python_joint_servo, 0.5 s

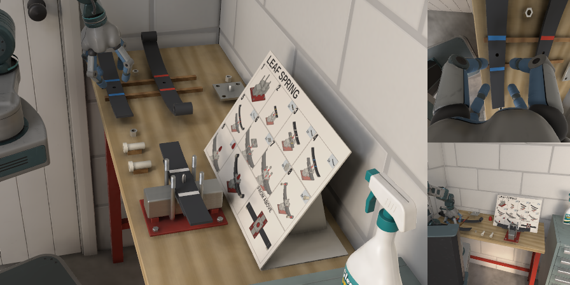R joints -64 86 -10 139 -4 39 46, 410 59 82, 22 -2 -98, 41 -90 12, 67, tips 0 -43 157, 43 0 158, 0 43 157, -43 0 157. Torso joints 571. Base. Camera -318 -1331 913, 51 65 -56, 80 -59 5
arm.servo_j([-1.115, 1.503, -0.177, 2.421, -0.077, 0.683, 0.798])
arm.gripper.move(0.067)
arm.move_thumb(0.000, -0.043, 0.157)
arm.move_index(0.043, 0.000, 0.158)
arm.move_middle(0.000, 0.043, 0.157)
arm.move_ring(-0.043, 0.000, 0.157)
torso.move(0.571)
base.move(0.000, 0.000, 0.000)

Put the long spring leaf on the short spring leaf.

arm.servo_j([-1.032, 1.329, 0.074, 2.256, 0.002, 0.812, 0.842])
arm.move_thumb(0.000, -0.042, 0.158)
arm.move_ring(-0.043, 0.000, 0.158)
